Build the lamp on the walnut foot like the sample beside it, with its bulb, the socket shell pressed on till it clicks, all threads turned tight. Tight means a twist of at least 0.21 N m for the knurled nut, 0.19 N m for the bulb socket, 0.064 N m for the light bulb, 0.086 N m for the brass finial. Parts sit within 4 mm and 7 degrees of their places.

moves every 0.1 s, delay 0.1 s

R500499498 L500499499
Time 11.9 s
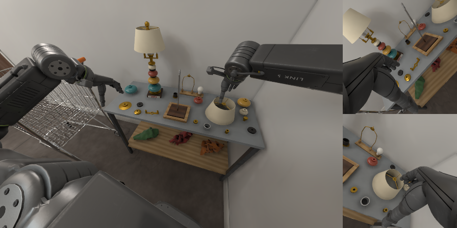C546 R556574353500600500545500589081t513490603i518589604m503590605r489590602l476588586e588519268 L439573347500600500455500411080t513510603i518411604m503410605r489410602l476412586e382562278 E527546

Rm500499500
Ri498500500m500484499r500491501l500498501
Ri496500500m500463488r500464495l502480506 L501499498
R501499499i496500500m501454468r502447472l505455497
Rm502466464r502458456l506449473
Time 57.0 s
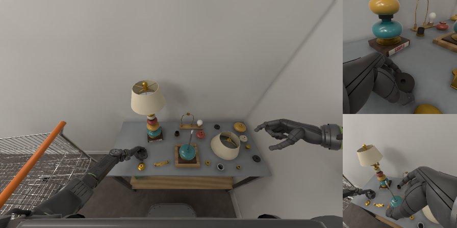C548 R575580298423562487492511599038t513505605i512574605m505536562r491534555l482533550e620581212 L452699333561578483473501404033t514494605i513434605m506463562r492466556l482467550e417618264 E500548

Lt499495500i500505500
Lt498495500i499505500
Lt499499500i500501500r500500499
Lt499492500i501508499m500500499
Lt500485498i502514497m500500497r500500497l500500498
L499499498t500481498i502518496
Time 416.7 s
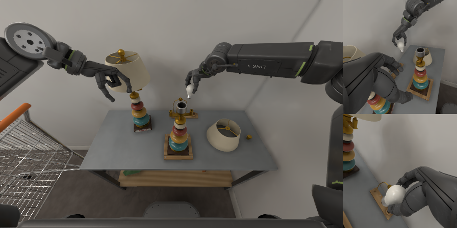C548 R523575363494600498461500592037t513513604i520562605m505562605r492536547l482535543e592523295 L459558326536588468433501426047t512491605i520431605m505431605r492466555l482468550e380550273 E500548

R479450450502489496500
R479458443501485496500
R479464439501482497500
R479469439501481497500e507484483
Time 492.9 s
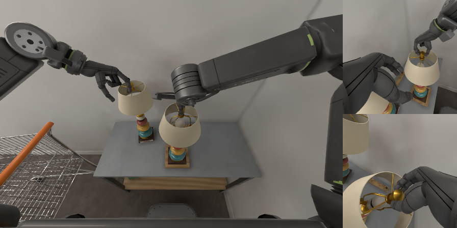C548 R510581329500600499534501594020t512522604i520554605m505555605r492536547l482535543e572507295 L459558326536588468433500426047t512491605i520431605m505431605r492466555l482468550e380550274 E500548

R502499500501568499500e408456471
R501499500501568499500e422478481
R501499500501566500500e432493487
R501499499501555500500e445499490
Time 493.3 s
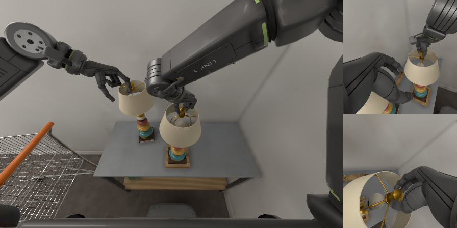C548 R512580330500600500588500548020t512522604i521555605m505555605r492536547l482535543e547496288 L459558326536588468433501426047t512491605i520431605m505431605r492466555l482468550e381551274 E500548

R501500499501542500500t501509498i499496499m500495498e455500489
R500499498500528500500t500503500i500499500m500498500e465501490
R500499498500518500500t500499500i500501500m500501500
R500499498500503500500t500499500i500501500m500501500
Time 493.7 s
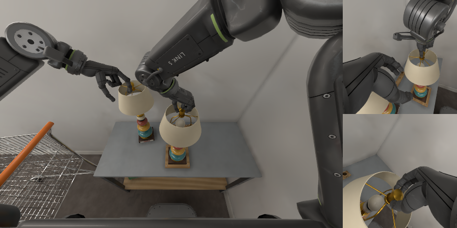C548 R511580330500600500599500510022t512521605i521555605m505556606r492536547l482535543e535496284 L459558326536588468433501426047t512491605i520431605m505431605r492466555l482468550e381550274 E500548

R501500499500488500500t500498500i500502500m500502500e511501505
R502501499500466500500t501498500i500502500m500502500e535501512
R502500499500447500500t500497500i500504500m500504500e550499512
R502499499500434501500
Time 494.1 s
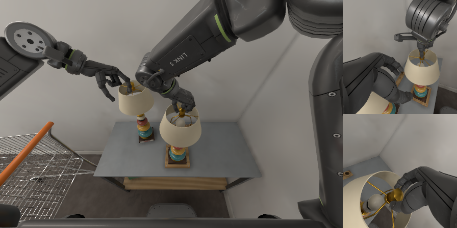C548 R512581330501600499594499535028t512518605i521558605m505559606r492536547l482535543e542495286 L460558326536588468433501426047t512491605i520431605m505431605r492466555l482468550e381550274 E500548

R501499499500428501500t500499500r500500503l500500502e560497502
R500499497500426501500r500499503l500499503e570507505
R499499497500426501500i499501500l500499502
R500499498500426501500r500500502l500500501
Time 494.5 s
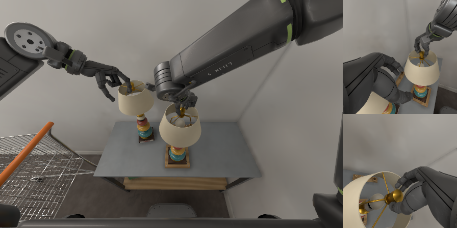C548 R511581330500600499541501591031t512517605i520561605m505561606r492535550l482534545e562496287 L459558326536588468433501426047t512491605i520431605m505431605r492466555l482468550e381550274 E500548

R501499499500426501500r500500502l500500501
R502500499501426501500e570527496
R502500498501428501500r500500502l500500501
R502499498501440501500l500500501
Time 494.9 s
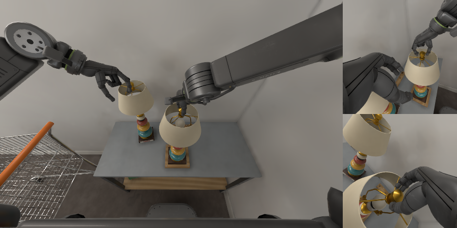C548 R511581329501600499463502593031t512517605i520561605m505561606r492535552l482534546e584503286 L459558326536588468433501426047t512491605i520431605m505431605r492466555l482468550e380551274 E500548

R501498500501455501500t500504500i500497500m500496500r500499503l501499504
R501499501501470501500t500506500i500495500m500494500r500499503
R500499501501480501500i500495500m500494500
R500500500500488501500t500505500i500495500m500494500
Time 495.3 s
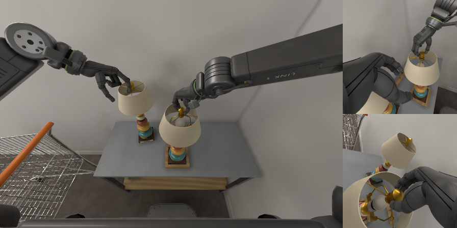C548 R511581330501600500428500570023t512521605i520557605m505557606r492534555l482533550e592509286 L459558326536588468433501426047t512491605i520431605m505431605r492466555l482468550e380551274 E500548

R501499499500495501500t500500499i500495500m501499499
R501500498500506500500t500503499i500499500m501498499e500503502
R501500498500517500500t500508498i500498499m500496498r500500499l500500499
R501500498500535500500t501513497i499496498m500494498r500500497l500500498
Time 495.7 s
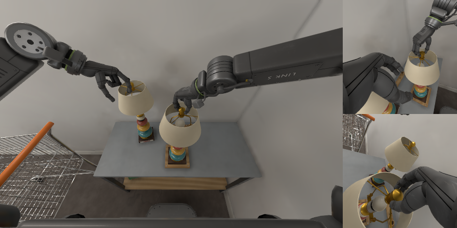C548 R511580330500600500432500573022t512521604i520555605m505556606r492534555l482533550e593510286 L459558326536588468433501426047t512491605i520431605m505431605r492466555l482468550e380550274 E500548

R501500499500551500500t501514496i499494498m499492497
R500500499500562500500t502513497r500500497l501500498
R500499499501567500500l501500498
R500499499501569500500r500500498e436477508
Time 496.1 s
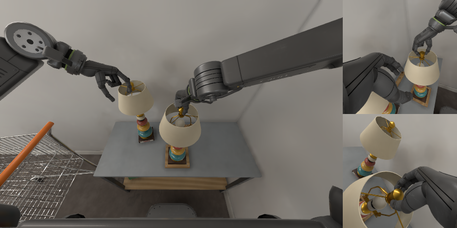C548 R511581330500600499480501598021t513522604i520555605m505555605r492534552l483533547e582504288 L459558326536588468433501426047t512491605i520431605m505431605r492466555l482468550e381550274 E500548

R501499499501570500500t501513497r500500498l500500498e430478505
R501499499501570499500e428482503
R501499498501570499500r500500498l500500498e425484497
R501499498501570499500e426488493
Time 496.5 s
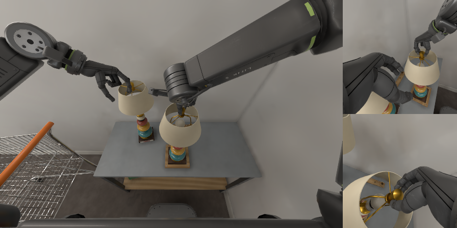C548 R511581330500600499552501585021t513522604i520555605m505555605r492534550l482533545e561497289 L459558326536588468433501426047t512491605i520431605m505431605r492466555l482468550e381550274 E500548

R501499498501568499500
R500499498501557499500r500501498l500501499e448501497
R500499498500543500500t501510498i499496499m500495498r500501499e460502496
R501499498500529500500t500503500i500499500m500498500r500500501l501500500e468500493
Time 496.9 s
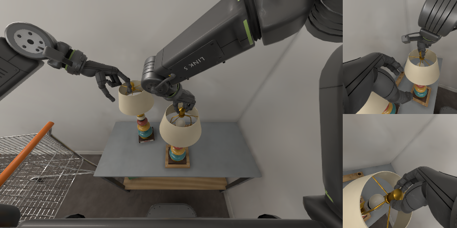C548 R511581330500600500593500536021t512522604i520555605m505555606r492534548l482534544e544496287 L459558326536588468433501426047t512491605i520431605m505431605r492466555l482468550e381550274 E500548

R501499498500518500500t500499500i500501500m500501500r500499501l500499501
R501499498500503500500t500499500i500501500
R501500499500488500500t501498500i500502500m500501500e512503506
R502500499500466500500t501498500i500502500m500502500e531501508
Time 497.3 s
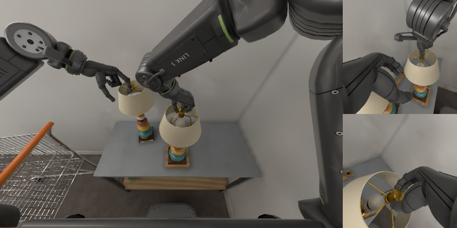C548 R511580330500600500596500529025t512520605i520557605m505557606r492533549l482533545e540496286 L459558326536588468433501426047t512491605i520431605m505431605r492466555l482468550e381550274 E500548

R502500499500448500500t500496500i500504500m500504500
R502499499500436500500t500497500m500503499e552497501
R501499498500431500500m500502499r500500502l500500501
R500499497500429501500t500500499l501499502e570511504
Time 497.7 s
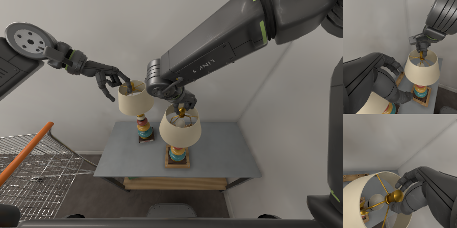C548 R511580330501600499557500582031t512517605i520561605m505561605r492533550l482533545e554495287 L459558326536588468433501426047t512491605i520431605m505431605r492466555l482468550e381550274 E500548

R500499498500428501500t500501500r500500504l500500504
R500499498500428501500l500500503
R502500499500428501500r499501503l500500502
R502500498500428501500r500500502l500500501e564528495
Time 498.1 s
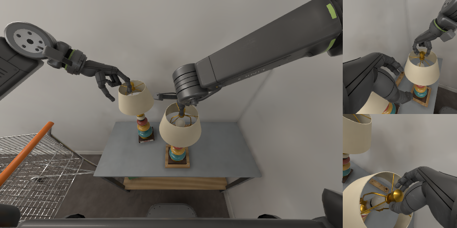C548 R511580330501600499493501600031t513518605i520561605m505561605r492533554l482532549e577500287 L459558326536588468433501426047t512491605i520431605m505431605r492466555l482468550e381550274 E500548

R502500498501431501500l500500501
R501499499501442501500r500500501
R501498500501457502500
R501498501501474502500
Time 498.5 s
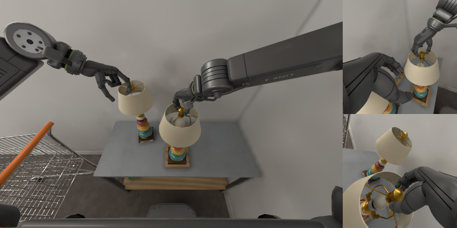C548 R511581329501600499432501574031t513518605i520561605m505561605r492533555l482532550e591509286 L459558326536588468433501426047t512491605i520431605m505431605r492466555l482468550e380551274 E500548

hold
hold
hold
hold
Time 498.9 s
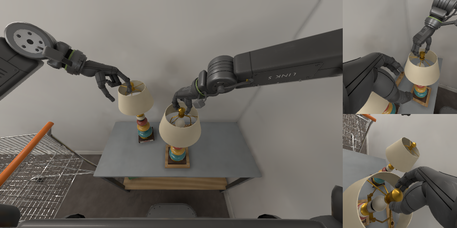C548 R511580330500600500424500566031t513518605i520561605m505561605r492533555l482532550e594511286 L459558326536588468433501426047t512491605i520431605m505431605r492466555l482468550e381550274 E500548

hold
R500500499500502500500
R501499499500504500500
R501499499500506500500
R501499499500505500500t500503500i500497500m501498500
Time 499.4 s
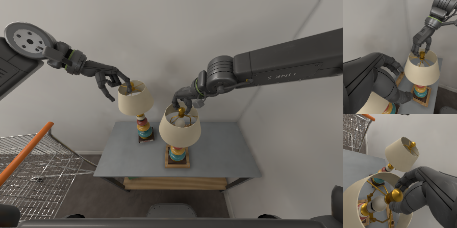C548 R511580330500600500427500568031t513518605i520561605m505561605r492533555l482532550e593510286 L459558326536588468433501426047t512491605i520431605m505431605r492466555l482468550e381550274 E500548

R501499499500500500500t500506500i500495500m501495500
R500499499500495500500i500495500
Rt500506500i500495500m500495500
R501499499500497500500t500501500i500499500m500499500
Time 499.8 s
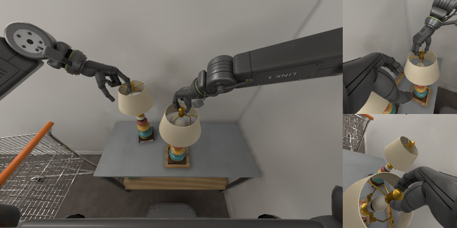C548 R511580330500600500426500567023t513521605i520556606m506557605r492533555l482532550e594511286 L459558326536588468433501426047t512491605i520431605m505431605r492466555l482468550e381550274 E500548

R501500498500506500500t500506498i499498499m500498499
R501500498500517500500t501511497i499496499m499496499r500500498l501501498e493495501
R500500498500535499500t501513496i499494498m499494498
R500500498500551500500r500500497
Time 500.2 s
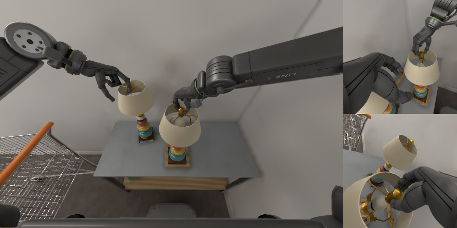C548 R511580330500600499436501576021t512523604i520556605m505557605r492533554l482533548e592509286 L459558326536588468433501426047t512491605i520431605m505431605r492466555l482468550e380550274 E500548

R500499499501562500500t501512497i499493499m500493498l500500498
R500499500501567500500i499493499r500500498
R500499500501569500500m500494498r500500498l500500498e435475507
R501499499501570500500
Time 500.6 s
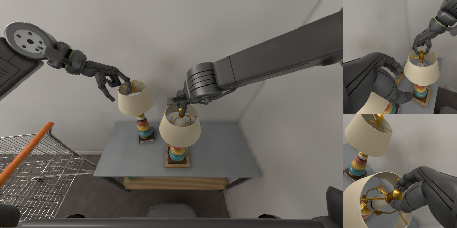C548 R511580330500600499498501600021t512523605i520555606m505556605r492533551l482533546e577502289 L459558326536588468433501426047t512491605i520431605m505431605r492466555l482468550e381550274 E500548

R501499498501570499500i499494498r500500498l500501498e428482503
R501499498501570499500e424483496
R501499498501570499500e425488493
R501499498501568499500r500501498l500501498e435496495
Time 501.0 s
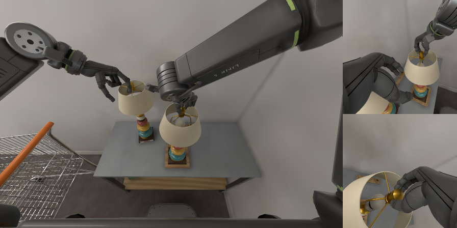C548 R511580330500600499567501574021t512523605i520555605m505556605r492533549l482534544e555496288 L459558326536588468433501426047t512491605i520431605m505431605r492466555l482468550e381550274 E500548

R501499498501557499500e448501496
R501499498500543500500t501510498i499496499m500496499l500500499e460502496
R502499498500529500500t500503500i500499500m500499500r500500501l500500501e469501494
R501499498500518500500t500499500i500501500m500501500
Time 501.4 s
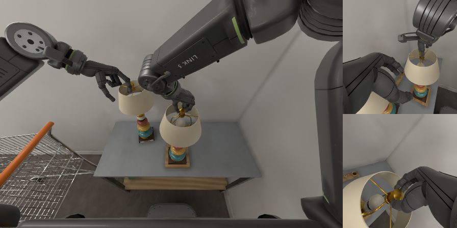C548 R511580330500600500596500528022t512522605i520556605m505557606r492534548l482535543e541496286 L460558326536588468433501426047t512491605i520431605m505431605r492466555l482468550e381550274 E500548

R501499498500504500500t500499500i500501500r500499501l500500501
R501500499500488500500t501498500i500502500m500502500e512502506
R502500499500467500500t501498500i500502500m500502500e530501508
R502500499500450500500t500496500i500503500m500503500
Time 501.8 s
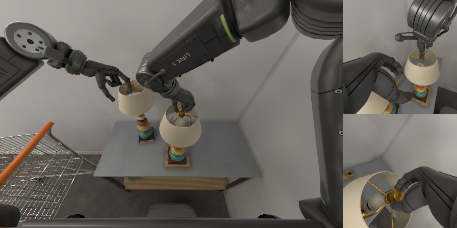C548 R511580330501600500594500533026t512520605i520558605m505559606r492533549l481535544e542496287 L459558326536588468433501426047t512491605i520431605m505431605r492466555l482468550e381550274 E500548

R502499499500438501500t500497500r500500501l501499502
R501499498500433501500i500502500r500500502l501499503e555498499
R500499497500431501500r500501504l500500503e568510505
R500499497500431500500r500500503l500500502
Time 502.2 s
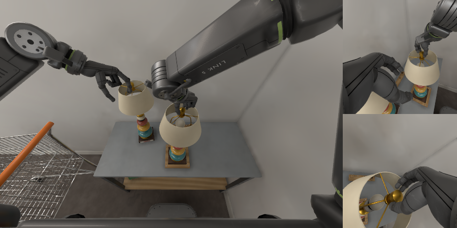C548 R511580330500600499543501590031t512517605i520561605m505561606r492534552l482534547e559495287 L459558326536588468433501426047t512491605i520431605m505431605r492466555l482468550e381551274 E500548

R501499498500431500500
R502500499500431501500r500500502l500500501
R501500499500431501500l500500501
R501500499501433501500r500500502l500499502e556528495
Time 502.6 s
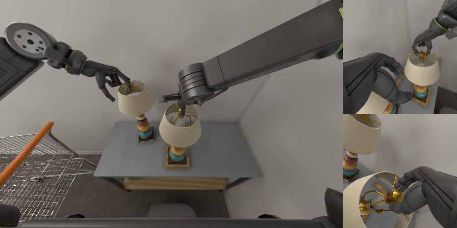C548 R511580330501600498470502595031t512517605i520561605m505561606r492534554l482534548e580502287 L459558326536588468433501426047t512491605i520431605m505431605r492466555l482468550e380551274 E500548

R502499499501443501500
R502499500501457502500t501504500i500497500m500496500
R501498500501471502500t501506500i500494500m500494500
R500499500501480501500t500506500m500494500
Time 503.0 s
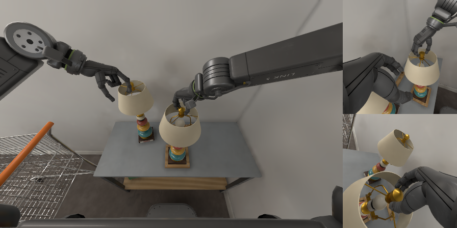C548 R511580330500600500432500573025t513520605i520558606m505558606r492533555l482533550e592509286 L459558326536588468433501426047t512491605i520431605m505431605r492466555l482468550e380550274 E500548

Rt500506500i500494500m500494500
R501500499500495500500t500502499i500498499m500498499
R501500499499506500500t500507498i499497499m500497498
R501500498499517500500t500512496i499496498m500495497r500500498l501500498e494497502
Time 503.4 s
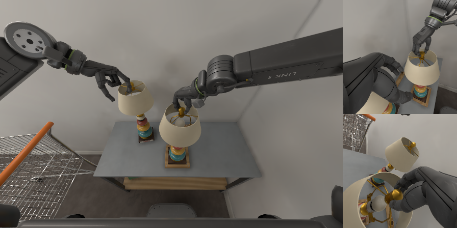C548 R511580330500600500426500567022t513521605i520556605m505556606r492533555l482533550e593511286 L459558326536588468433501426047t512491605i520431605m505431605r492466555l482468550e381550274 E500548

R501500498500535500500t501514496i499494498m500494497
R500500498500551500500m500493498r500500497
R500499499501562500500l500500498
R500499500501568500500r500500498
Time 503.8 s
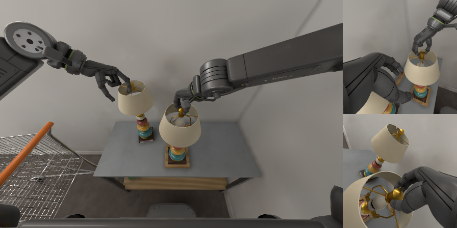C548 R511580330501600499462502593021t512522604i520555605m505556605r492533552l483533547e586506287 L459558326536588468433501426047t512491605i520431605m505431605r492466555l482468550e380550274 E500548

R500499500502569500500r500500498l500500498e435475508
R500499499501570500500e430477506
R501499499501570499500r500500498l500501498e428481503
R501499498501570499500e424483496
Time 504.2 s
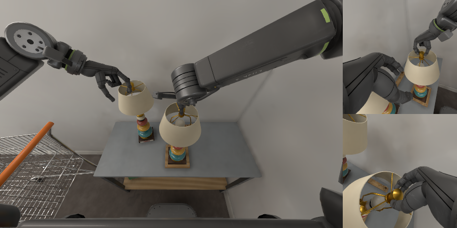C548 R511581330499600499535501593021t512522604i520555605m505556606r492533550l482533545e567499289 L459558326536588468433501426047t512491605i520431605m505431605r492466555l482468550e381551274 E500548

R501499498501570499500e426488493
R501499497501568499500r499501498l500501498e435496495
R500499498501557500500e448501496
R501499498500543500500t501509498i499495499m500495498r500500499l500500499e459502495
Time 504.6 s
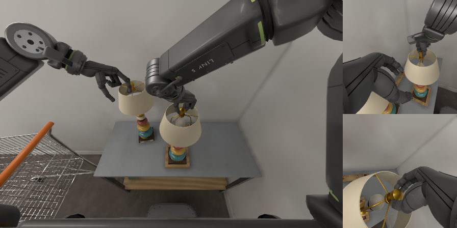C548 R511581330500600500592500540021t512522604i520555605m505556606r492534548l482535543e546496288 L459558326536588468433501426047t512491605i520431605m505431605r492466555l482468550e381551274 E500548

R501499499500529500500t500503500i500498500m500498500r500500501l500500501e469501493
R501499498500518500500t500499500i500501500m500501500
R501499498500503500500t500499500i500501500m500501500r500500501l500500501
R501499498500488500500t501498500i500502500m500502500e512502506
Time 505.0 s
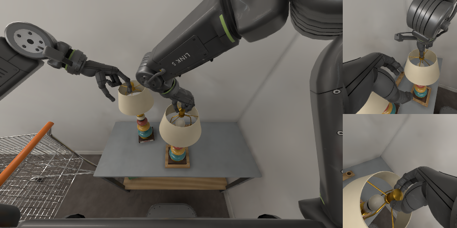C548 R511580330500600500598500522024t512521605i521557605m505557606r492534549l482535544e539496286 L459558326536588468433501426047t512491605i520431605m505431605r492466555l482468550e381550274 E500548

R502500499500466500500t501498500i500503500m500502500e531501508
R502500499500448500500t500497500i500503500m500503500
R502500499500436500500e552497501
R501499498500431500500m500502499r500500503l501499502
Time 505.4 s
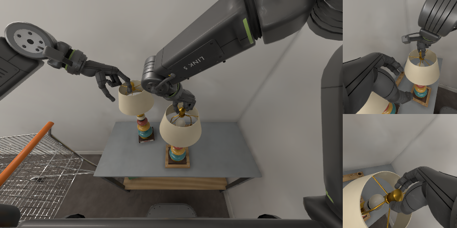C548 R511580330501600500572500569030t512518605i521560605m505561606r492534549l482534544e550495287 L460558326536588468433501426047t512491605i520431605m505431605r492466555l482468550e381550274 E500548

R500499497500429501500i499501500e571511505
R500499498500428501500r500500503l501499502
R500499498500428501500r500500503l500499502
R502499499500428501500l500499502
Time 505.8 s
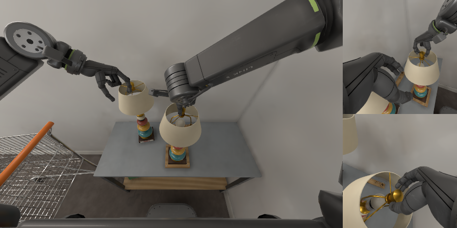C548 R511580330501600499512501599031t512517605i520561605m505561605r492533553l482533547e572498288 L459558326536588468433501426047t512491605i520431605m505431605r492466555l482468550e381550274 E500548

R502499498500428501500l500499502e564527495
R502499498501430501500r500500501
R501499499501442501500r500500501l500500501
R501499500501457502500
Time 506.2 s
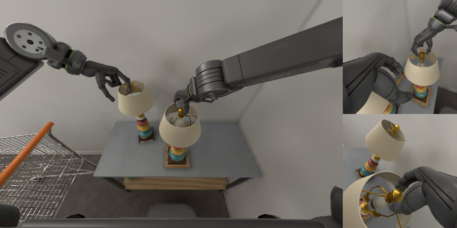C548 R511581329501600499441502581031t512517605i520561605m505561605r492533555l482532549e589507286 L459558326536588468433501426047t512491605i520431605m505431605r492466555l482468550e380551274 E500548

R501499501501474502500
Rl500500501
hold
hold
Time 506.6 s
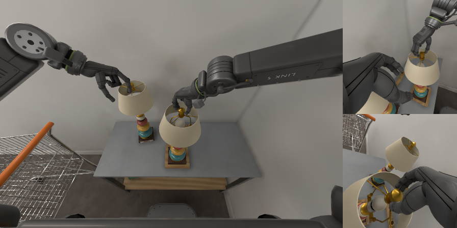C548 R511581330500600500424500566031t512517605i520561605m505561605r492533555l482532550e594511286 L459558326536588468433501426047t512491605i520431605m505431605r492466555l482468550e380551273 E500548

hold
hold
R500499499500502500500r500500501
R501499499500504500500
R501499499500506500500
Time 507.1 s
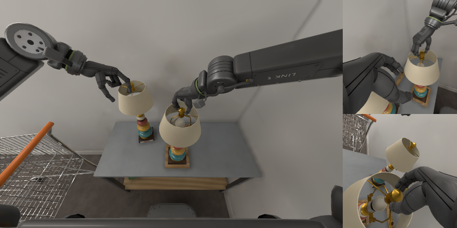C548 R511580330500600500425500567031t512517605i520561605m505561605r492533556l482532550e594511286 L459558326536588468433501426047t512491605i520431605m505431605r492466555l482468550e380551274 E500548

R501500498500505500500t500503500i500497500m500497500
R500500498500501500500t500506500i500495500m500495500
R500500499500496500500i500495500m500495500
R501499499500495500500t500505500i500495500m500495500
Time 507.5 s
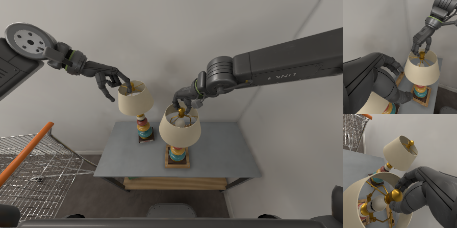C548 R511581330500600500427500568024t512521605i520557605m505557605r492533556l482532550e593510286 L459558326536588468433501426047t512491605i520431605m505431605r492466555l482468550e381551274 E500548

R501499499500497500500t501500500i500495500m500499500e499500500
R501500499500506500500t501505499i500498499m500498499r500501499e496496499
R501500498500517500500t500510497i499497498m500497498r500500498l500501498e493496501
R501500498500535499500i499498499r500500497l501500498
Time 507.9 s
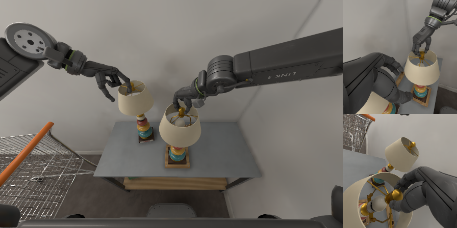C548 R511580330500600500429500571022t513522605i520556605m505556605r492534555l482533550e593510286 L459558326536588468433501426047t512491605i520431605m505431605r492466555l482468550e380550274 E500548

R501499498500551500500i499497499m500496499l501500498
R500499499501562500500t501508498i499495499r500500498l501500498
R500499500501567500500t501509498m500495499r500500498
R500499500502569500500t501511498i499494499m499494498r500500498l500500498e435475507
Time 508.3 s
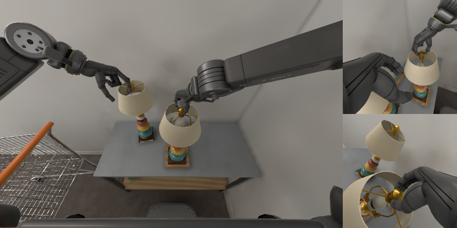C548 R511580330500600499480501598021t512522604i520556605m506557605r492533552l483533547e582504288 L459558326536588468433501426047t512491605i520431605m505431605r492466555l482468550e381551274 E500548

R500499499501570500500t502511497r500500498l500500498e430478505
R501499498501570499500r500500498e428482503
R501499498501570499500r500500498l500501498e424483496
R501499498501570499500t501511497e426489493
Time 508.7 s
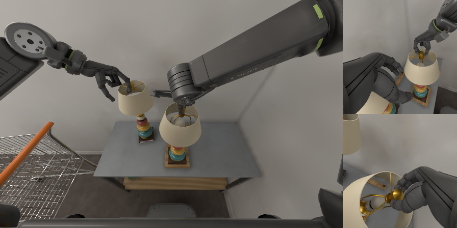C548 R511580330500600499544501590021t513523604i520556605m505556605r492533550l482533545e561497289 L459558326536588468433501426047t512491605i520431605m505431605r492466555l482468550e381550274 E500548

R501499498501568499500e435497496
R500499498500557500500r499501499l500501499e448502496
R501499498500544500500t501508498i500496499m500496499r500501499e459502496
R501499498500530500500t500503500i500499500m500499500r501500500e469500494
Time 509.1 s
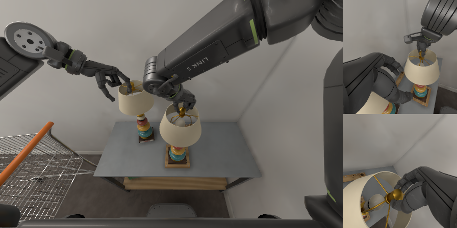C548 R511580330500600500592500540021t512523604i520556605m505556605r492534548l482534543e543496287 L459558326536588468433501426047t512491605i520431605m505431605r492466555l482468550e381550274 E500548

R502499498500518500500t500499500i500501500m500501500r500499501l500499501
R501499498500503500500t500499500i500501500
R502500499500488500500t501498500i500502500m500502500e512502505
R502500499500467500500t501498500i500503500m500502500e529501507
